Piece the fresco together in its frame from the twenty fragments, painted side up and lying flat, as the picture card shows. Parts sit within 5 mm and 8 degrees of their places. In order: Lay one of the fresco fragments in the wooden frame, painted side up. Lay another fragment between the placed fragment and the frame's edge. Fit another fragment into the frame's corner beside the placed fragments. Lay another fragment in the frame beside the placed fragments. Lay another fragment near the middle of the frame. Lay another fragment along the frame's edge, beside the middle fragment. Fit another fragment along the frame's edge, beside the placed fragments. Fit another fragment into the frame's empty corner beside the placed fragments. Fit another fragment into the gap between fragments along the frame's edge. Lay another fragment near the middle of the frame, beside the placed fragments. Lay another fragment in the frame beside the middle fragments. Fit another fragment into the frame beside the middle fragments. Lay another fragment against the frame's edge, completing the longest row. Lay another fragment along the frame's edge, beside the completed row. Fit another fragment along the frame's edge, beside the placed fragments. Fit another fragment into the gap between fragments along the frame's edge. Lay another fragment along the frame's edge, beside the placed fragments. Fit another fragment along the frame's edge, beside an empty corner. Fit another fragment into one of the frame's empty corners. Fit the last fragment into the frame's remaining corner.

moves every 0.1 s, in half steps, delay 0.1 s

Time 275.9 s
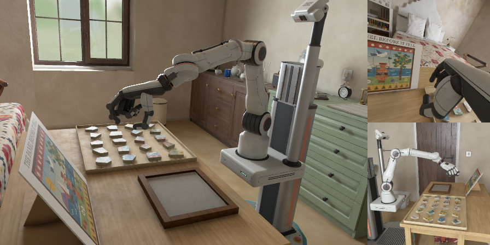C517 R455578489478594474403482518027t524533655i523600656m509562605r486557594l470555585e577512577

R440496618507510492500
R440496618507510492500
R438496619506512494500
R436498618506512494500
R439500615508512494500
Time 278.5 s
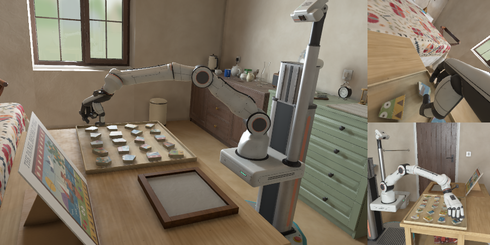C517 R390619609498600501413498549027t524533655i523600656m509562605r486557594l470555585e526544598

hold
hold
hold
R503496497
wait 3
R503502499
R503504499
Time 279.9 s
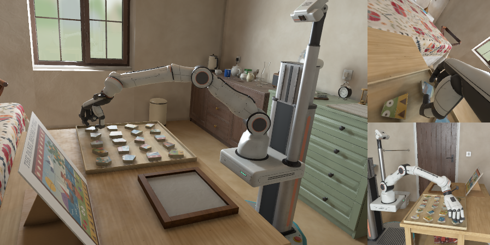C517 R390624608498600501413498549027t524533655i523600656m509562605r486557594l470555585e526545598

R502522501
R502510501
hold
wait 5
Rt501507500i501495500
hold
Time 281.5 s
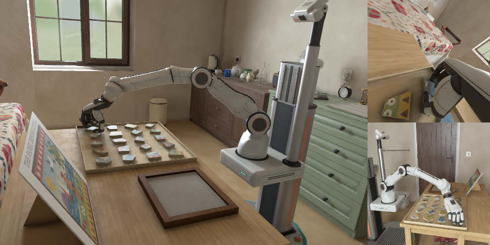C517 R390629608498600501413497549020t524537654i524596656m509561602r486557591l470556582e525545598

Rm500500495r500500496l501501496
Rr500500496
R502502501t500506499i500494498m501500496r500501496l500501497
R502496501m501500496r500501496l500501497
R502488501
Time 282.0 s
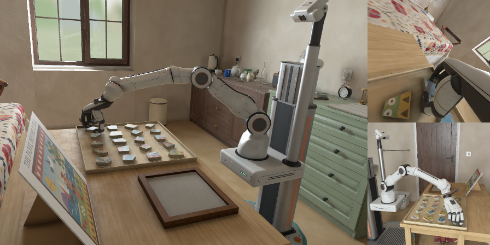C517 R390628608498600501413498549020t524538654i524596656m509561596r486557586l470557577e525545598

R502474501m500501496r499501496l500501497
R502462501
R503456499
R503458499m500502498r500502498l500501499
R503468499
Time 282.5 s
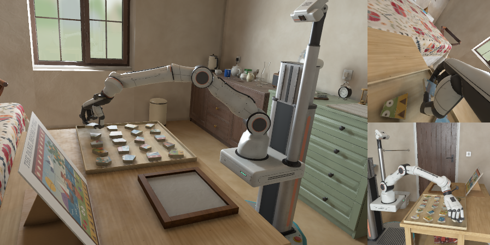C517 R390622608498600501413498549020t524538654i524596656m509562590r486559581l469559573e526544598

R502482501
R502492501
hold
hold
hold
B502503500
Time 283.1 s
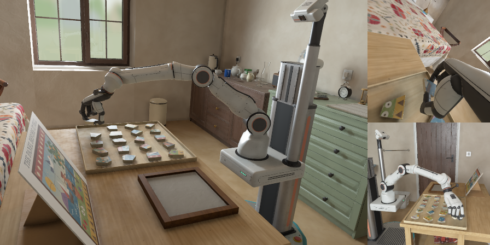C517 R390618608498600501413498549021t524538654i524596656m509564589r486560579l469560573e527543598

B509513500
B519526499
B527536499
B531541499
R502496501502500501500 B530541499
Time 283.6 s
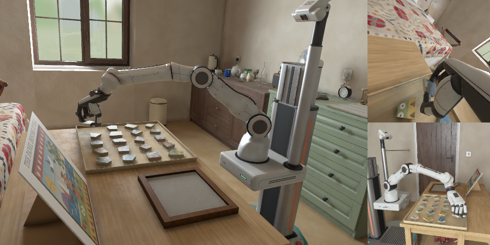C517 R388618596498600501413498549021t524538654i524596656m509564589r486560579l469560573e524543586

B526535499
B518525500
B509512500
R503498503
hold
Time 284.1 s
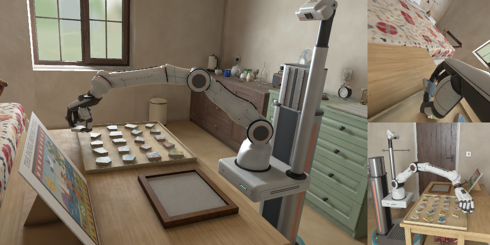C517 R384618577498600502413497549021t524538654i524596656m509564589r486560579l469560573e521543566

hold
hold
hold
hold
R511494493
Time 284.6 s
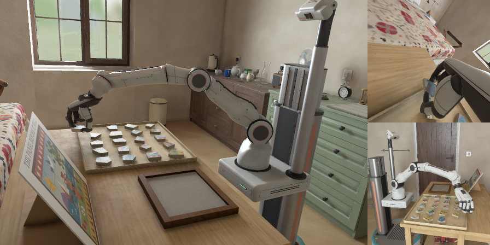C517 R384618578498600501413497549021t524538654i524596656m509564589r486560579l469560573e521543567

R522492482500502500500
R549486459500506500500
R572486437500510500500
R590490419500512500500
R600496414500514500500
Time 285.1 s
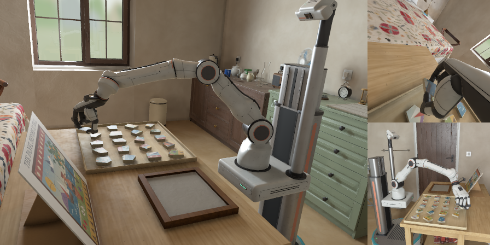C517 R398616565497600501416497554021t524538654i524596656m509564589r486560579l469560573e533530561

R603498411501514498500
R604498409501514498500
R601500410501514498500
R603500411499514496500
R603498411499514496500
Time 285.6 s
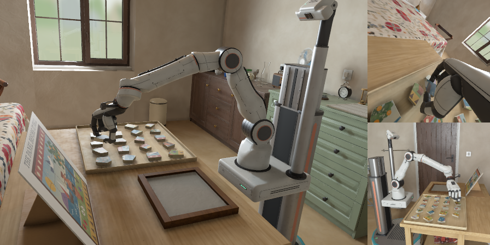C517 R423615543495600502423495564021t524538654i524596656m509564589r486560579l469560573e548520555

R603498411499514496500
R601500412499512497500
R600502414499512497500
R601500412499514496500
R601498410499514496500t501507498r499501500
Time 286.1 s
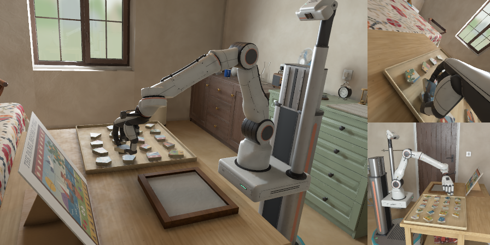C517 R454615517495600502433495574021t524538654i524596656m509564589r486560579l469560573e564514548

R601500412499514496500
R601500412497514495500
R601500412497512497500
R601498412499512497500
R601498410499514497500
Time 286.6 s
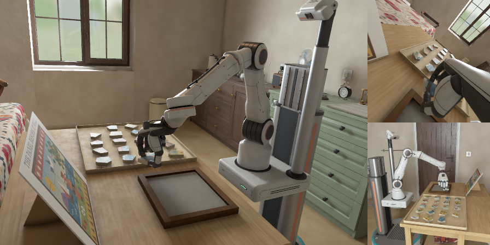C517 R479615495495600502442495581021t524538654i524596656m509564589r485561580l469560573e569513543

R599500411497514497500
R599502411497514495500
R599502411499514496500
R596506415499512497500
R586510424497510497500
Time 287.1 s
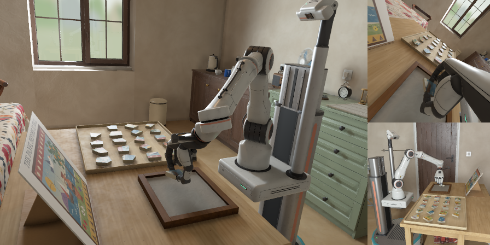C517 R506616471494600503454495588021t524538654i524596656m509564589r485561580l469560573e573516531

R571510440497508497500
R552510455497506497500
R531506474497504497500
R514502488
R505500497499502497500
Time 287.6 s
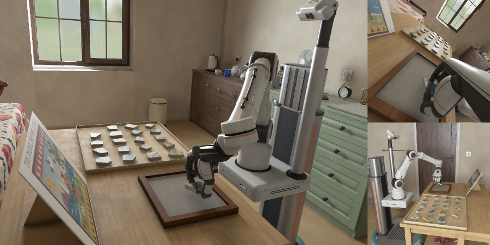C517 R520618459495600502459496591021t524538654i524596656m509564589r485561580l469560573e576521522

hold
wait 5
R501498503
hold
R501498504
hold
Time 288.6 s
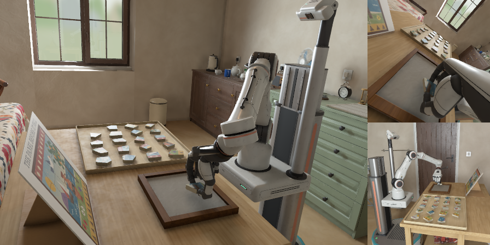C517 R521619458496600502460497591021t524538654i524596656m509564589r485561580l469560573e576521522

hold
hold
R499500504
R496504505499500497500
R496508505
R498512506
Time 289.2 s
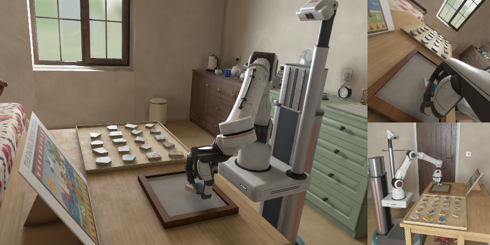C517 R520620459497600501460497591021t524538654i524596656m509564589r485561580l469560573e575521522

R501516504
R499520502
R499518502
R501514503
R501510503
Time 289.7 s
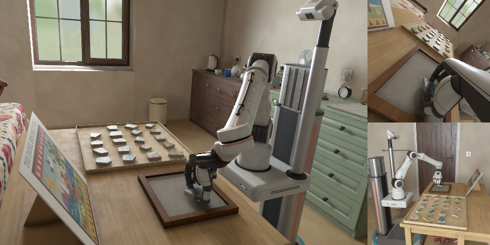C517 R520625459497600502460497591021t524538654i524596656m509564589r485561580l469560573e575522521

R502506501
hold
R501500503
hold
hold
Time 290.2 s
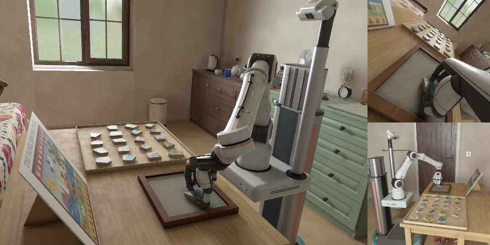C517 R520626459497600501460498591021t524538654i524596656m509564589r485561580l469560573e574522520

Rt501505498i501496499
Rt500502500i500498500
Rt500499500i500501500
Rt500499500i500501500
Rt500498500i500502500
Rt500497500i500502500
Rt499496501i499504500
Rt499496501
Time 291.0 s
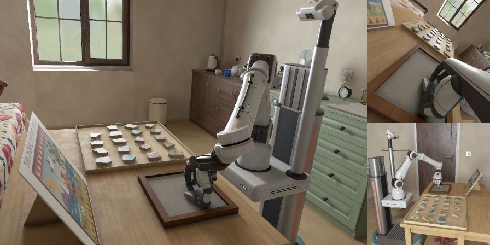C517 R520626459497600501460498591025t524535654i524599656m509564589r485561580l469560573e574522520

Rt499496500i499503500
Ri500501500
R499498502i500499500r501500500l499500500
R499486502t500498500
R499474504t500500501m500500501r500500501l500500501
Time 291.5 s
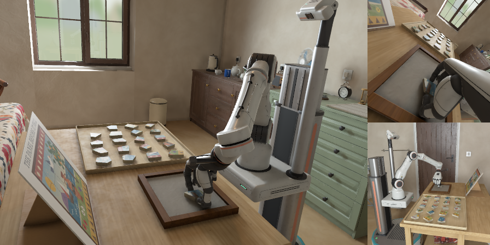C517 R520625459497600501460497591030t523531654i523601656m509564589r486561580l468560573e574522520

R495462509500498500500t500501500m500499507r500498506l502498505
R487458523500494500500t500501500i500501500m500499508r499498505l502496507
R469468551500486500500m499500508r500498509l501498505
R452486579501478498500m499500508
R438496598500474500500m500499507r500499507l501500502
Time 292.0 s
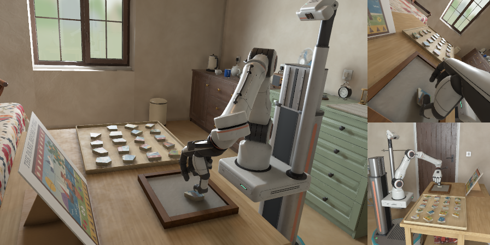C517 R515618467497600501453498588029t523532654i523601656m509563598r486558588l469556579e576518527

R431498606500470500500m500499506r500500503l501500502
R430498610502468501500m500499503r500500503l500500502
R429498612501468503500l500500502
R429498612501468503500r500499501l500500502
R429498612503470503500l501500502
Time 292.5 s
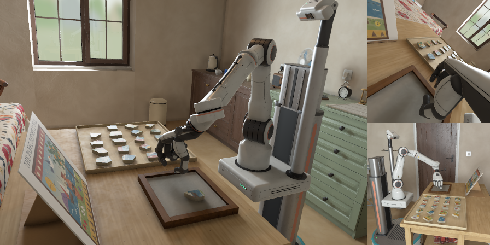C517 R496618495499600500429499570029t523532654i523601656m509562605r486558594l469556582e580509549

R433498609503470503500
R433498609501470504500l501499501
R430498610501470504500
R430498610503468505500l500499501
R430498610503468505500
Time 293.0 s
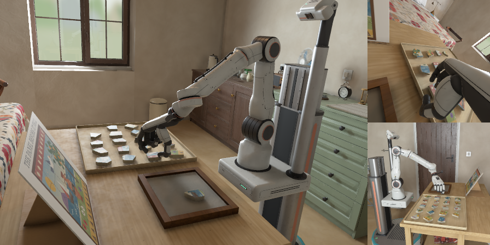C517 R474618527499600499410499543029t523532654i523601656m509562605r486557594l470556584e588507564

R433498609501470503500
R437498602501474503500
R442496591501476504500
R447496582501478504500
R452496573503480505500
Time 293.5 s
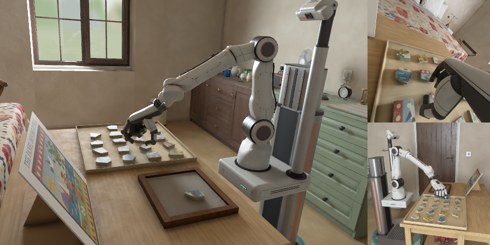C517 R458618551499600499402500520029t523532654i523601656m509562605r486557594l469555584e585507565

R456498566503482505500
R459498565501484503500
R459498565499484502500
R459498565499482502500
R459498563501482503500
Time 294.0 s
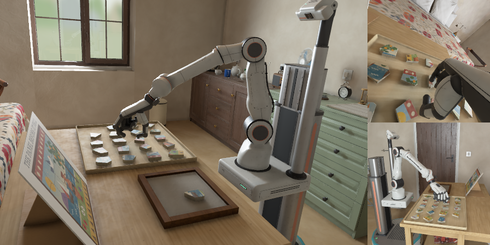C517 R446617569499600499400499502029t523532654i523601656m509562605r486557594l469555585e575508568

R456498566501482503500
R451498575499480502500
R447498582499476502500
R439498594499472502500
R433500601499472502500
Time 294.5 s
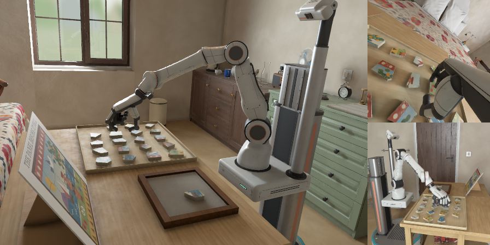C517 R430617592499600499402498479029t523532654i523601656m509562605r486557594l469555585e556515578

R432506603501472503500
R439512596501472503500
R450514579499478504500
R463514558499484504500
R479508533501492503500
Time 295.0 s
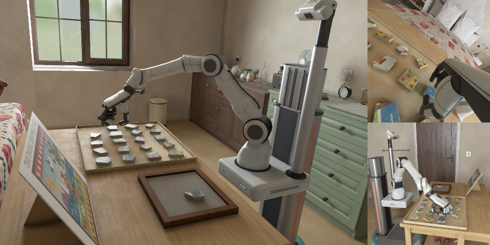C517 R415620613498600498409497458029t523532654i523601656m509562605r486557594l469555585e538530591

R491502516501498503500
hold
hold
R503498499500500500500
hold
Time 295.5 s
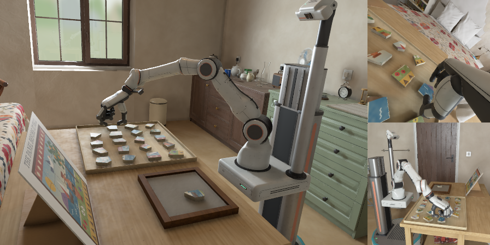C517 R413621617497600498411497455029t523532654i523601656m509562605r486557594l469555585e534534595

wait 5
R503496497
R502496494
hold
hold
hold
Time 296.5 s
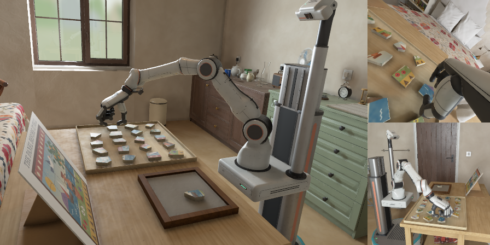C517 R413621616498600498411497455029t523532654i523601656m509562605r486557594l469555585e534534595

R504500501
R505504504
R505508504
R504512501
R503510499
R503508499
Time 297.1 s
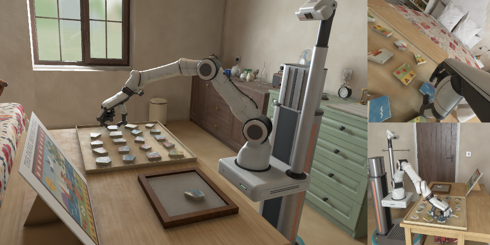C517 R414624617498600498411497455029t523532654i523601656m509562605r486557594l469555585e534535595

hold
hold
hold
R503498499t501505500i500497500
R503500499t501508500i501495500
hold
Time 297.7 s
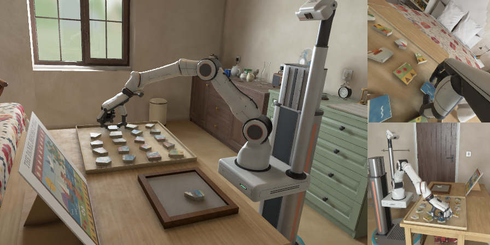C517 R414625617498600498411497455026t524534654i523600656m509562605r486557594l469555585e534535595

Rt500499500i500499500
Rt500502499i500496499m500500499r500501499l501500499
Rt500507498i501492497m500500495r500500496l501501496
R502494501t501511497i502490496
R502490501m500500495r500500496l501501496
R503484499i502489496m500500496r500500496l501501497
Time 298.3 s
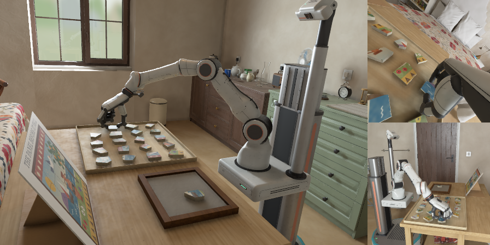C517 R414625617498600498411497455023t524536655i524598656m509562601r486557590l470556581e534535595

R503478499m500500496r500500496l501501497
R503472499m500500496r500501496l500501497
R503470499m500500496r500501496l500501497
R503474499m500500496r500501496l500501497
R503482499m500500496r499501496l500501497
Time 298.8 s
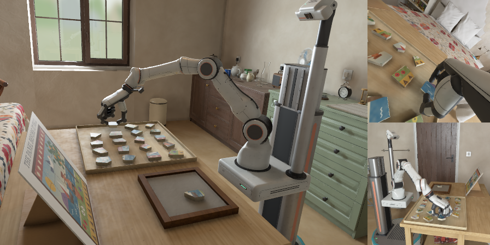C517 R414619617497600498411497455023t524536655i524598657m509562594r486558584l470558576e535534595

R503490499m500501496l500501497
Rr499502498
hold
hold
R507492490m500501499r500502499
R515486478
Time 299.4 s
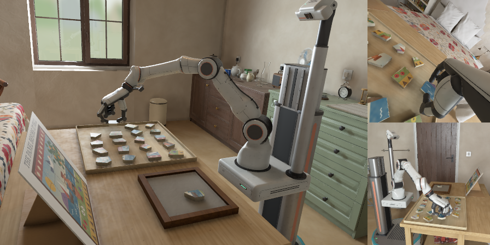C517 R414618617498600498411497455024t524536655i524598657m509563589r486560580l469559573e536533594

R534480450502498501500
R552480422
R565484401500496500500
R571492392500496500500
R572498390500496500500
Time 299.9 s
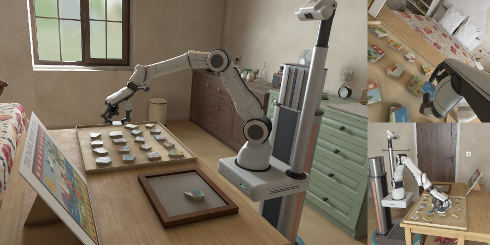C517 R424614601497600499411497454024t524536655i524598657m509564589r486561580l469559572e546522586

R571498392501496498500
R572500390499496497500
R573498389499496497500
R571498392499496497500
R569498392499496497500
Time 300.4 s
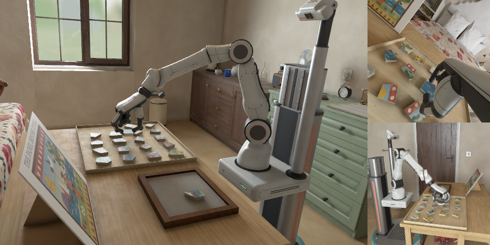C517 R443614571497600499413497451024t524536655i524598657m509564589r486561580l469559572e567511573

R569500392499496497500
R569498392499496497500
R571498394498494499500
R571498392
R569500394499496497500
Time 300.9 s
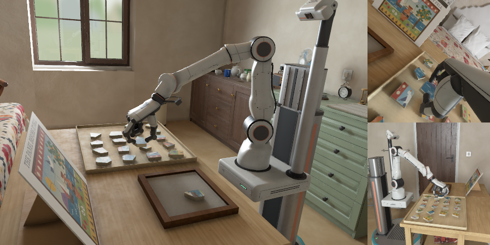C517 R465614538497600500415497448024t524536655i524598657m509564589r486561580l469559572e589507567

R569498392499496497500
R569498394498496499500
R569498394498496499500
R567498393
R568498389496496499500
